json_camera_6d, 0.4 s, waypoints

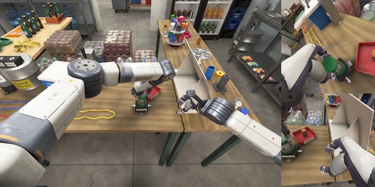R 193 66 647, -47 45 76, 36 -68 63, 46, tips 15 16 125, 24 77 125, 6 77 126, -10 40 66, -21 39 60. L 6 9 729, -1 68 74, 98 14 -12, 44, tips 15 -17 124, 24 -76 125, 6 -76 125, -10 -40 64, -21 -40 57. Base. Head 10 48. Camera 661, 0 -68 -74
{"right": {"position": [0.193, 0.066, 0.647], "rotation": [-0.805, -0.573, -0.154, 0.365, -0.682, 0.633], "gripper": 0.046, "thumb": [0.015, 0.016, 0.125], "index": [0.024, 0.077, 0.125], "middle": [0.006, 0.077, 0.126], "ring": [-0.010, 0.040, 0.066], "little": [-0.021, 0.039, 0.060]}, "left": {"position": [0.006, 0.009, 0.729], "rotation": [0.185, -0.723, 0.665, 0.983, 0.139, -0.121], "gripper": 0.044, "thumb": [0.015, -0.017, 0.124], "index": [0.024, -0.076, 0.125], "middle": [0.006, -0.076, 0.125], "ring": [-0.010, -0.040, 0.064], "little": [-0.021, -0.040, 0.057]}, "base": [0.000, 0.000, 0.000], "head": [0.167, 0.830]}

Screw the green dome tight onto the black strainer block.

{"right": {"position": [0.193, 0.066, 0.647], "rotation": [-0.805, -0.573, -0.154, 0.365, -0.683, 0.633], "gripper": 0.046, "thumb": [0.015, 0.016, 0.125], "index": [0.024, 0.077, 0.125], "middle": [0.006, 0.077, 0.126], "ring": [-0.011, 0.040, 0.066], "little": [-0.021, 0.039, 0.060]}, "left": {"position": [0.006, 0.008, 0.730], "rotation": [0.738, -0.497, 0.457, 0.675, 0.547, -0.495], "gripper": 0.029, "thumb": [0.020, -0.062, 0.106], "index": [0.021, -0.050, 0.118], "middle": [0.006, -0.052, 0.116], "ring": [-0.010, -0.040, 0.060], "little": [-0.020, -0.041, 0.055]}, "base": [0.000, 0.000, 0.000], "head": [0.167, 0.830]}
